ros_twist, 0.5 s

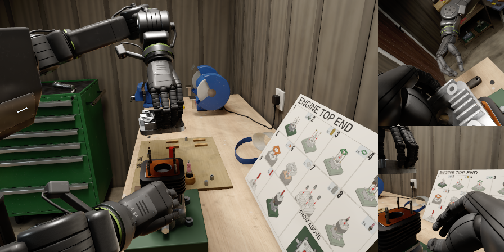R 481 -99 175, -18 76 -63, 79 49 36, 11, tips 13 27 105, 18 51 105, 3 51 105, -10 52 102, -23 53 92. L 462 40 278, 0 1 -100, -39 92 1, 52, tips 12 -9 104, 17 -73 106, 3 -74 105, -11 -74 102, -23 -69 92. Base. Camera 625 -479 462, -18 92 -35, 98 18 -4

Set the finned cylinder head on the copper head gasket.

right_twist: {linear: {x: 0.000, y: 0.000, z: 0.000}, angular: {x: 0.00, y: 0.00, z: 0.00}}
right_gripper: {position: 0.011}
right_thumb: {thumb_x: 0.000, thumb_y: 0.000, thumb_z: 0.000}
right_index: {index_x: 0.000, index_y: 0.000, index_z: 0.000}
right_middle: {middle_x: 0.000, middle_y: 0.000, middle_z: 0.000}
right_ring: {ring_x: 0.000, ring_y: 0.000, ring_z: 0.000}
right_little: {little_x: 0.000, little_y: 0.000, little_z: 0.000}
left_twist: {linear: {x: -0.002, y: -0.007, z: -0.083}, angular: {x: 0.01, y: -0.01, z: -0.16}}
left_gripper: {position: 0.037}
left_thumb: {thumb_x: 0.000, thumb_y: 0.000, thumb_z: 0.000}
left_index: {index_x: 0.000, index_y: 0.000, index_z: 0.000}
left_middle: {middle_x: 0.000, middle_y: 0.000, middle_z: 0.000}
left_ring: {ring_x: 0.000, ring_y: 0.000, ring_z: 0.000}
left_little: {little_x: 0.000, little_y: 0.000, little_z: 0.000}
cmd_vel: {linear: {x: 0.000, y: 0.000}, angular: {z: 0.000}}
